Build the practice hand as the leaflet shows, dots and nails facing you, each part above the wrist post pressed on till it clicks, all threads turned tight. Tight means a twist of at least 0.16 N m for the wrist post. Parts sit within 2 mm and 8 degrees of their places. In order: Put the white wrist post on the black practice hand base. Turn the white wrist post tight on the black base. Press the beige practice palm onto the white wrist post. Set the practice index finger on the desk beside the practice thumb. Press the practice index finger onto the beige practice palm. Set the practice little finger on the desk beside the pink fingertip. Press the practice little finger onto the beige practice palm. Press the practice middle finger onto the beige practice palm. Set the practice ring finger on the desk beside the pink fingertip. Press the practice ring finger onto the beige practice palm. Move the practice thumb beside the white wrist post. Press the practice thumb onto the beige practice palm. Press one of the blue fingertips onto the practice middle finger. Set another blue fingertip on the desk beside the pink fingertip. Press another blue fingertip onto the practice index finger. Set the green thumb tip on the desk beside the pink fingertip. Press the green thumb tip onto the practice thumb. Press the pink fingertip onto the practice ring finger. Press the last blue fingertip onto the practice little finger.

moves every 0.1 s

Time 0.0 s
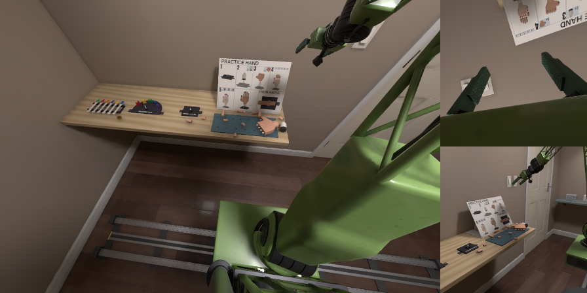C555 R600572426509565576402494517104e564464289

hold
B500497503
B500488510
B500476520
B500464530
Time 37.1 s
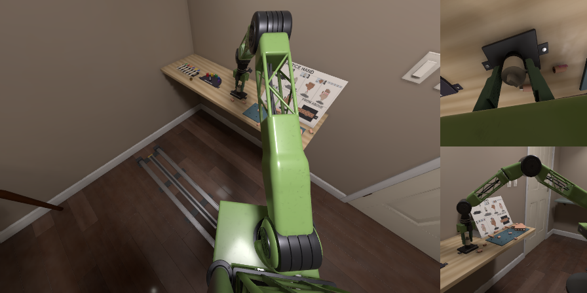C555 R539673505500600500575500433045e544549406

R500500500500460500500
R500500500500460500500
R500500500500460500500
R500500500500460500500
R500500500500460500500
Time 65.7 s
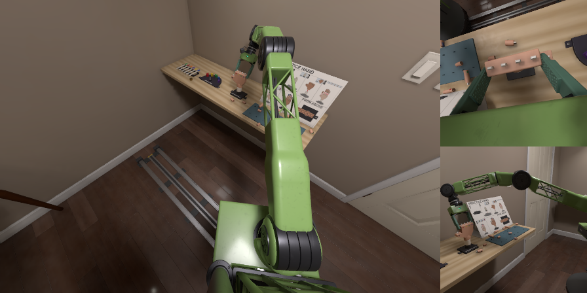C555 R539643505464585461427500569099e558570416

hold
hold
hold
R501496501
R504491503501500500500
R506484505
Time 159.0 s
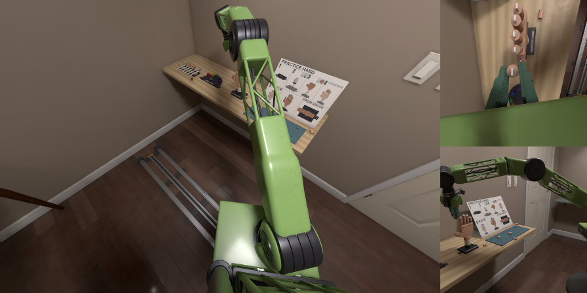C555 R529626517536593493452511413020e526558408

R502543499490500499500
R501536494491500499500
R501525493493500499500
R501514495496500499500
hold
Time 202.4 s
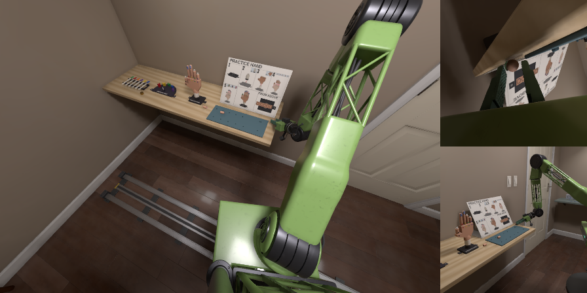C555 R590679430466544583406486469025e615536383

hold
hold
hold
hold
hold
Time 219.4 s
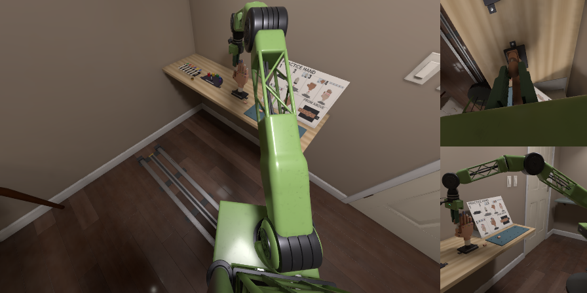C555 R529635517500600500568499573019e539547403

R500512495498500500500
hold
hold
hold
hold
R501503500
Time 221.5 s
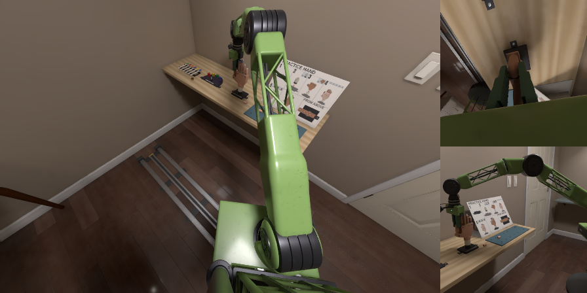C555 R529641516500600500569500572019e539549405

hold
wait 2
R501501500500500500510
R501501500500500499508
hold
hold
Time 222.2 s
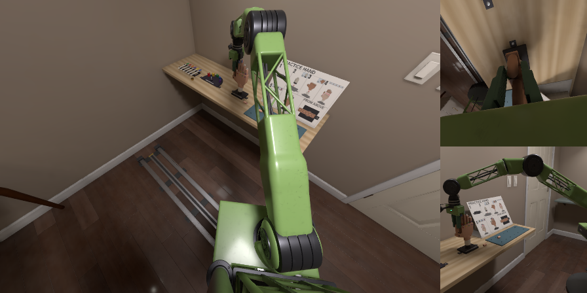C555 R529642516501600499569500572027e539549405

R500497500
R500490500
R500481500501500500500
R500472500503500501500
R500463499505501501500
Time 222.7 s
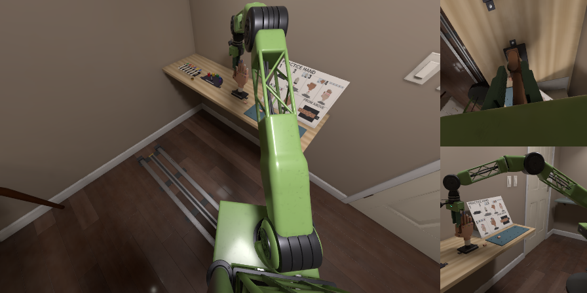C555 R529634516500600501569499572027e539545403

R501453497508501501500
R502451494510503504500
R504458492508508508500
R506469491505512511500
R506478490503513512500
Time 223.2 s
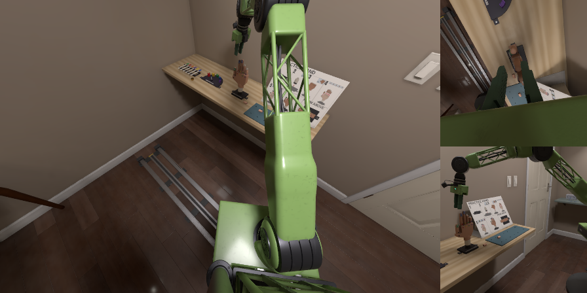C555 R531612513491598516577497563027e544526390

R506480488502514513500
R506484488500514513500
R508488487499514513500
R508490485499514512500
R509493482498514512500
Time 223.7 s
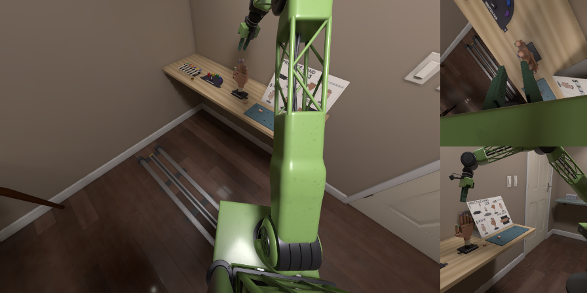C555 R535604506474594521590516541027e552514380

R509498483497515512500
R509503484496515511500
R509505484496514511500
R508507484495514511500
R508510486495514511500
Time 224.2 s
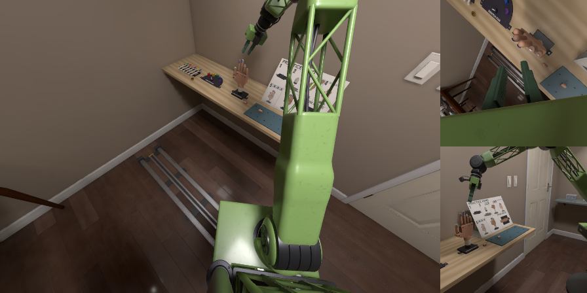C555 R539605496460588524592538513027e559507373

R507512487495515511500
R507513488494515510500
R506513488494515510500
R506514490494515510500
R506515490494515509500
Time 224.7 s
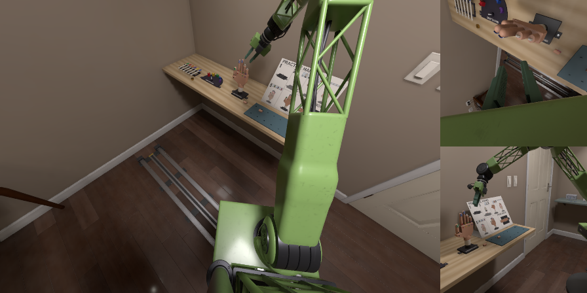C555 R543612490451582529582555483027e564505371

R505517491494515509500
R505516490494515509500
R505516491494515509500
R504516492494515509500
R504517493493515509500
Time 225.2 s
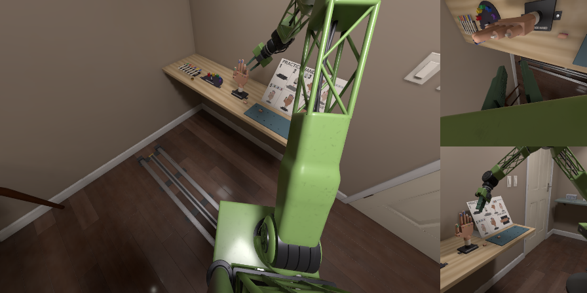C555 R546621485446577534562564455027e568505370

R504517493493514508500
R504518493493514509500
R504517493493515509500
R504518494492514510500
R503517494492513510500
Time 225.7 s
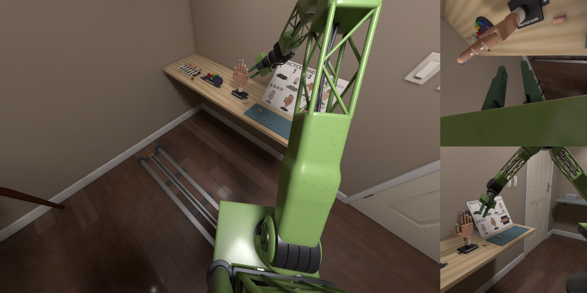C555 R548630481443573539536564432027e571507372

R504518495492514510500
R502517495492514510500
R503519495492513510500
R503520495492513510500
R503518496492514510500
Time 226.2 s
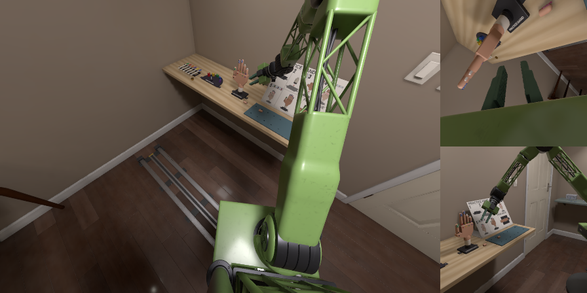C555 R549640479441568543507558419027e574511376

R502518496492514509500
R502519496492514509500
R502519496492514510500
R502520497492513510500
R502519498492513509500
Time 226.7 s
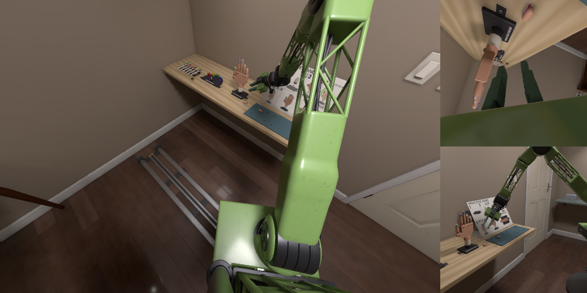C555 R550651477441564549472541413027e576516380

R501520498492514509500
R501520498492514509500
R501521498492514509500
R500520498492514509500
R500521500492515509500
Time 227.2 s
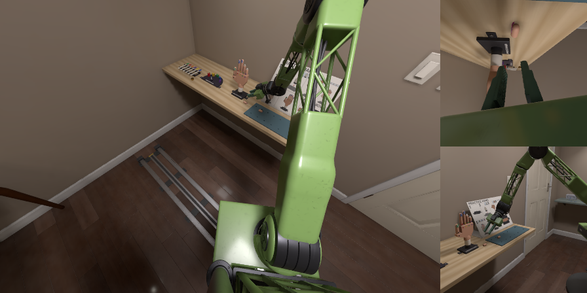C555 R551662476443562555444521420027e577522385

R499521500492514509500
R499520501493513508500
R499518502494512507500
R498514503495510506500
R498508502497506504500
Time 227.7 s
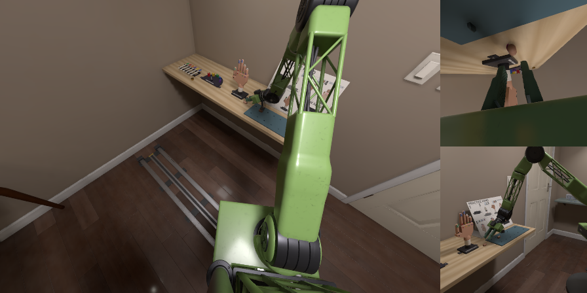C555 R550672476448561560425501434027e575529391

R498504501
R499501500500501500500
hold
R500500500
R499504502500500501500
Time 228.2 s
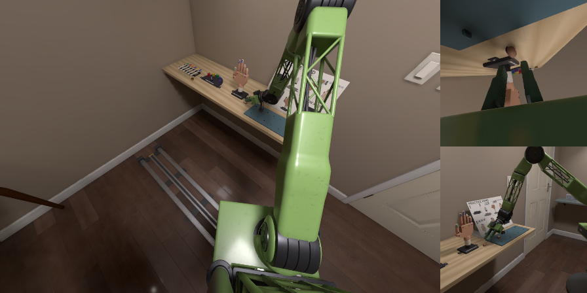C555 R550673477449561561423500436027e575529391

R495510505499499503500
R492516507498499504500
R493516507
R495511505499500501500
R497507503
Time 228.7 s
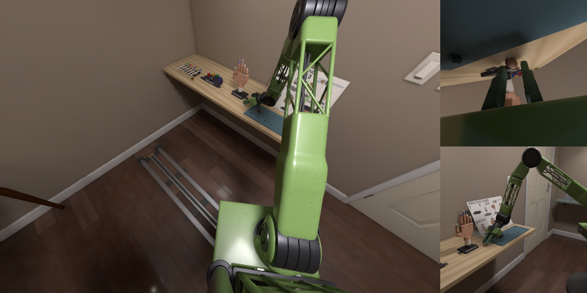C555 R547680480446560559424495435027e574536396

R498504502
hold
hold
R501500500500500500473
hold
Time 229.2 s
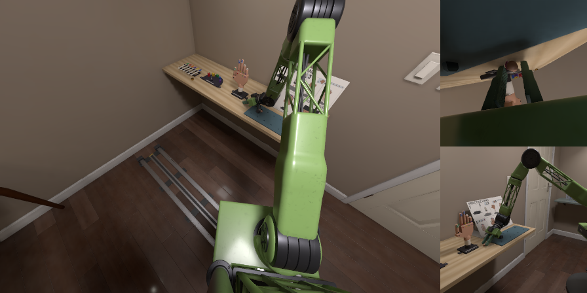C555 R546681480446560559424495435025e574537397

hold
hold
hold
hold
hold
hold
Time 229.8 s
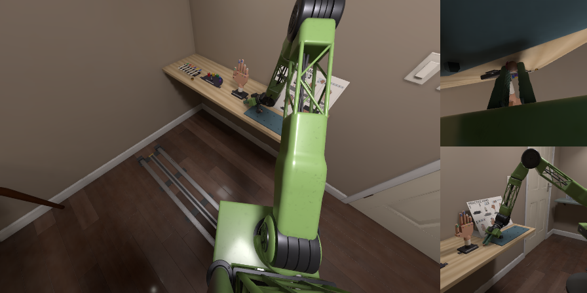C555 R546681480446560559424495435016e574537397

R500493500
R500485500501499500500
R500481500503497498500
R500483500504494496500
R499483500507491493500
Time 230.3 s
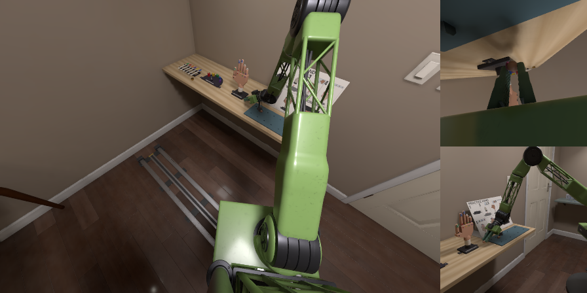C555 R546674480445559558427500431016e574532393

R500481499509488491500
R499481499509487491500
R500482498509487491500
R499482497510487491500
R500482496510487491500
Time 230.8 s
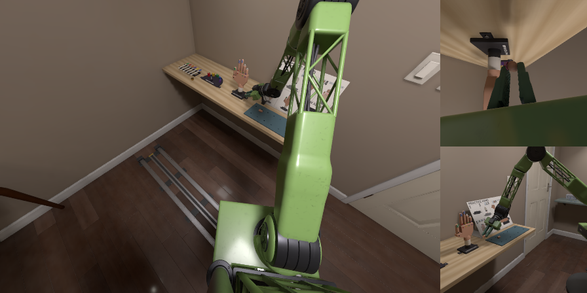C555 R546665479442559556445522419016e574525388

R500483496510487491500
R500483497510487491500
R499482496510487491500
R499483495509487491500
R500483495509487491500
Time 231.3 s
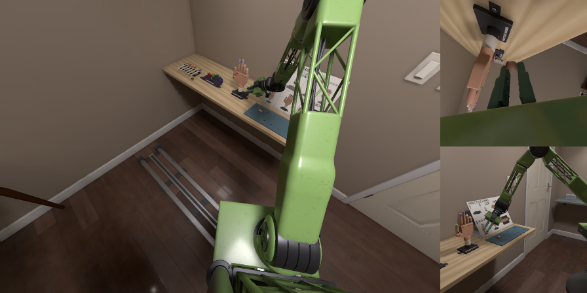C555 R546654477439560552474547415016e574519383

R500482496510487491500
R499482497510487491500
R499483497510487491500
R499482497510488491500
R499482497510488491500
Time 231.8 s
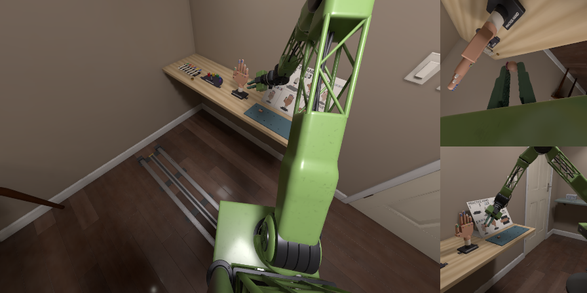C555 R546644475437561548504564423016e574513377

R499483498510487491500
R500483499510487492500
R499483499511487492500
R499483499511488491500
R499484500510488491500
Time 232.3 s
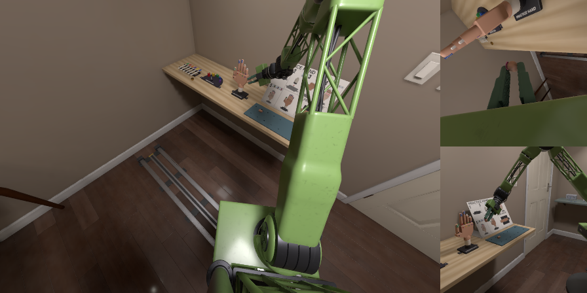C555 R545635474436562545532575442016e573508372

R499483501510487491500
R499483503511487491500
R499483503511488491500
R499484503510488491500
R498485504510488492500
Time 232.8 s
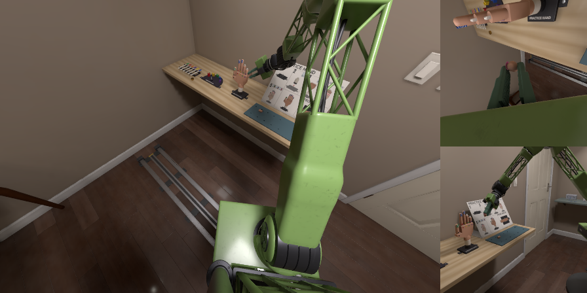C555 R545626476437565543556576468016e571504368

R498485506511488492500
R499484507511488491500
R499485507511487491500
R498487508510487491500
R498488510510488491500
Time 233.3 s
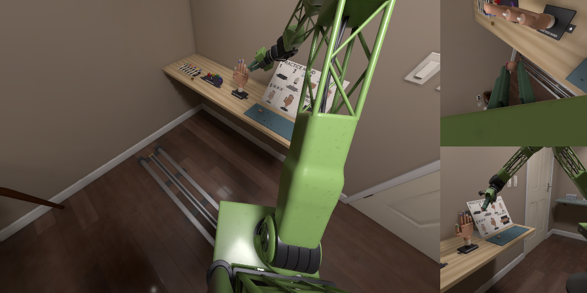C555 R544618479438567541573569498016e570502366

R498488510511488491500
R499488512511488491500
R499490513510488491500
R499492514510488491500
R499493515510488491500
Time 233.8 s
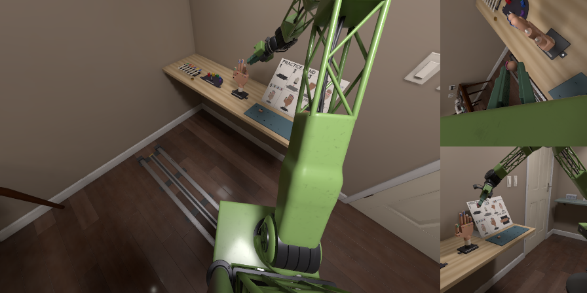C555 R543612486440569540580553529016e568502367

R498495515510487491500
R498497516510487491500
R499499517510487491500
R499501517510487491500
R499504516509487490500
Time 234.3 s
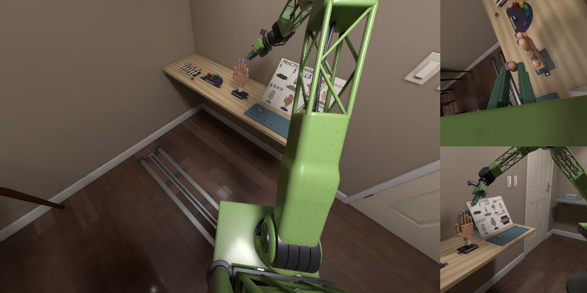C555 R542611495443572538577531556016e567506372

R499507516508487490500
R499509515508487490500
R499512513508487491500
R499514510507487491500
R500514507506488491500
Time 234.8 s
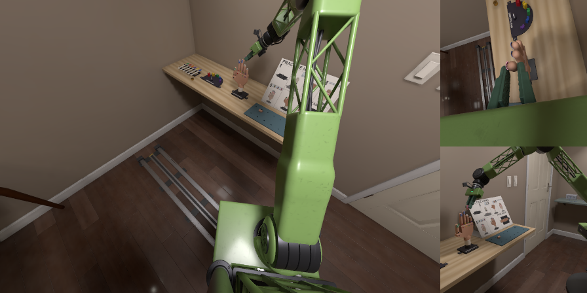C555 R542616502447577535563508577016e565513378

R500512504504490493500
R500509502502493495500
R500504501
R500501500501499499500
hold
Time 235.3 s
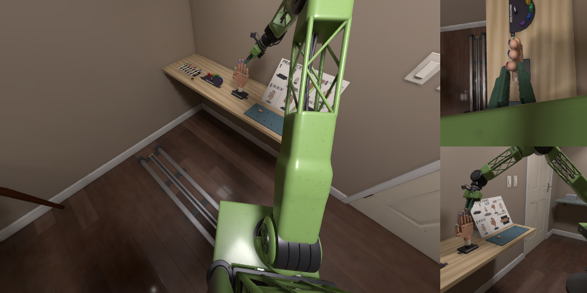C555 R542620503450580533554500584016e565516381

R500500500
hold
R500502500
R500505500500500501500
R500506500
R500505500
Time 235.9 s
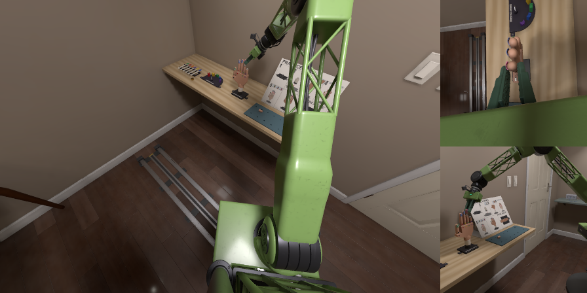C555 R542622503449579533554500584016e565516381

R500504500
R500505500
R500506500
R500507500
R500507500
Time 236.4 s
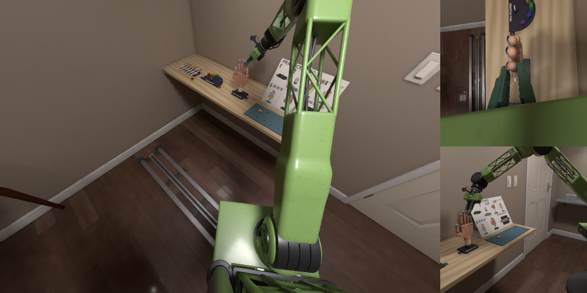C555 R542624503449579533554500584016e565517382

R500508500
R500510500
R500511500
R499509500
R500501500
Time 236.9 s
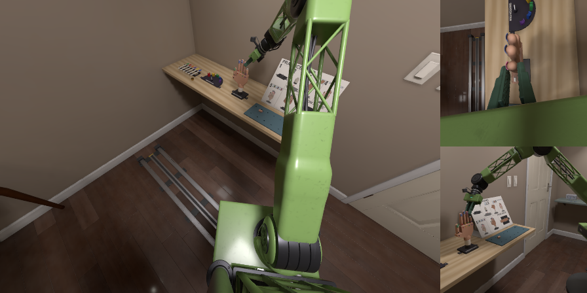C555 R542625503448579534554500584016e565517383

hold
R500501500
hold
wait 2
R500501500500500500510
R500501500500500500509
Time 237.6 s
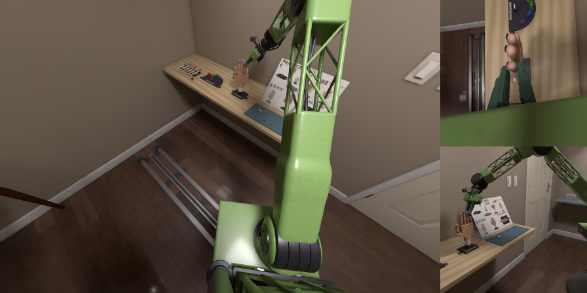C555 R542625503449579533554500584018e565517383

hold
hold
R501497499
R504491497
R507484495499501500500
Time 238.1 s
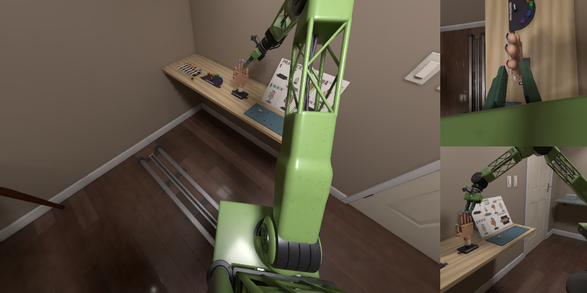C555 R543623502449579533554500584025e565516382

R509480494498504502500
R509479494497508505500
R510479492495511508500
R510480490493514509504
R510482488492515509500
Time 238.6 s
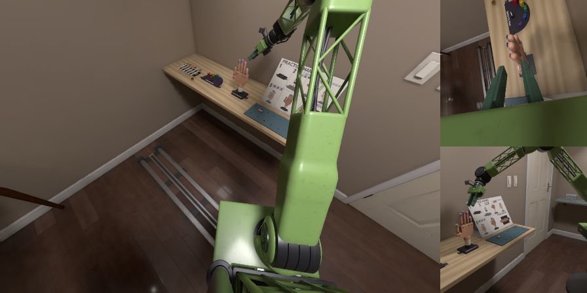C555 R548613498446577536567512573028e568510375

R509484486492514510500
R511490484492514510500
R511493482491514509500
R510495481490513509500
R510500482490512510500
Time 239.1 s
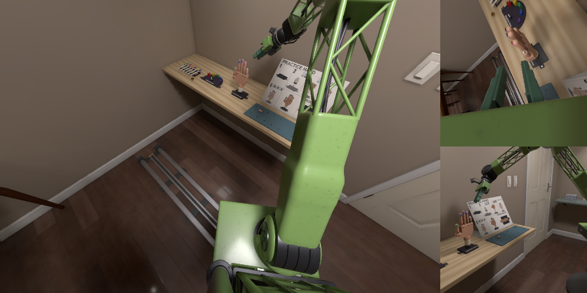C555 R554607488443572538580538547029e572503367

R511502482490513510500
R510504482489513509500
R509506483489512509500
R510508483489512509500
R510509484489512509500
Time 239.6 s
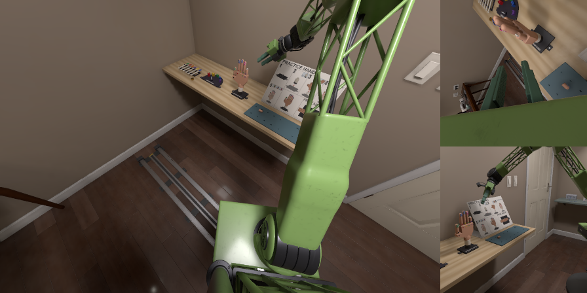C555 R560610479439570538579559517029e577500363

R509509484490513509500
R509510485489513509500
R509510485489512510500
R509513486489512510500
R508513486489512509500
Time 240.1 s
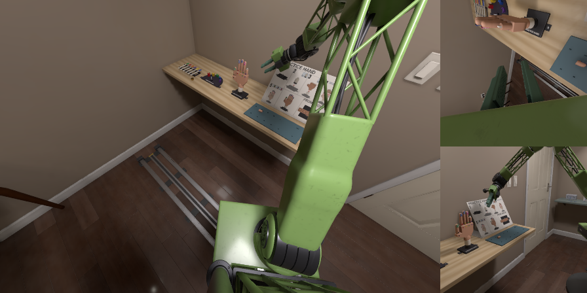C555 R564616471436566540567573486029e581499361

R507513487489512509500
R508514487489512509500
R508514488488512509500
R507514488488512509500
R507515489489512509500
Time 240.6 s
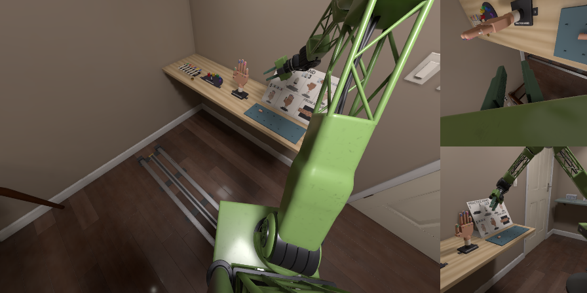C555 R568624464434564541547577456029e585501361

R507516489489511509500
R507516489488511509500
R506517490488512510500
R506516490489512510500
R506517490489512509500
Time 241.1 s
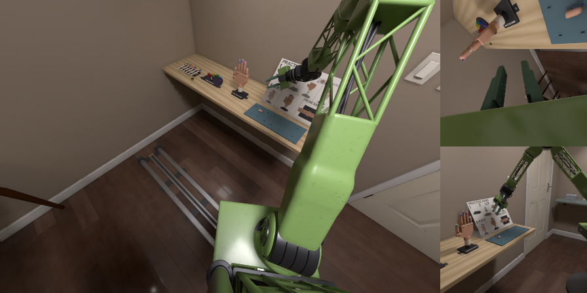C555 R572633458432560542521571432029e590504363

R506517491488511509500
R506517492488511509500
R505519492488512509500
R504518492488512509500
R504519493489511509500
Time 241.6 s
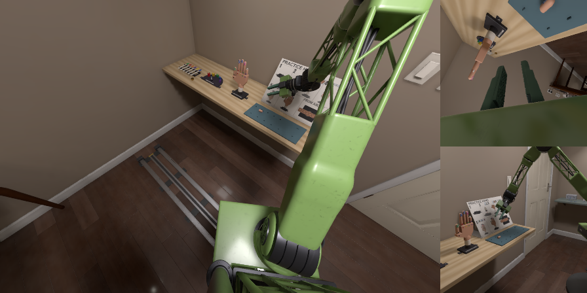C555 R575642454432558544493555417029e595508366

R505519493489511510500
R504520494488511510500
R503520494488511509500
R502520495488512509500
R502520495488512509500
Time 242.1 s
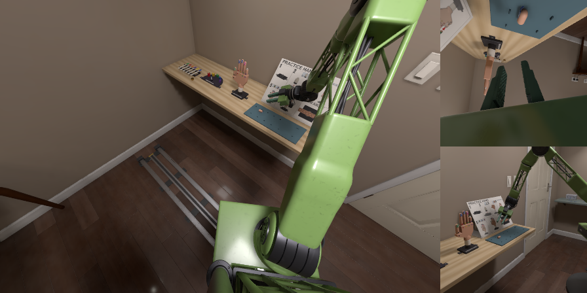C555 R576653451431556547465531412029e600515372

R502521496488511509500
R501521497488511510500
R500522498488511510500
R499522499489511509500
R497520500489510509500
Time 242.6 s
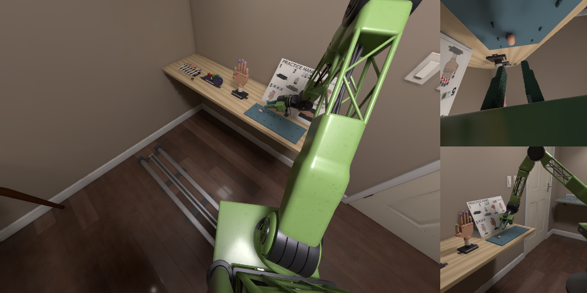C555 R576665449431554549444504417029e603523378

R496518502490509508500
R496513502493507506500
R497509502496504504500
hold
hold
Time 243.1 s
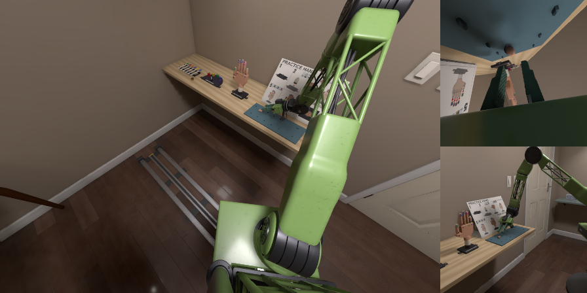C555 R575670450431553550437491423029e604528382

hold
hold
R495508504499500499500
R490516507499499499500
R489518508
